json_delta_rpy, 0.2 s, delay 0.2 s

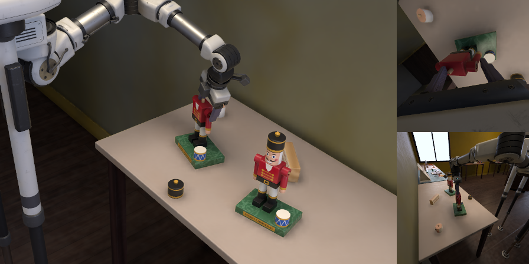R 693 -205 179, 9 36 -93, -23 -90 -37, 78. Base. Camera -306 -1286 1080, 55 62 -56, 77 -64 6

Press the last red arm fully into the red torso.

{"arm": {"position": {"x": 0.0, "y": 0.5, "z": -1.8}, "rotation": {"roll": -0.4, "pitch": 0.1, "yaw": 0.0}, "grip": 0.61}}
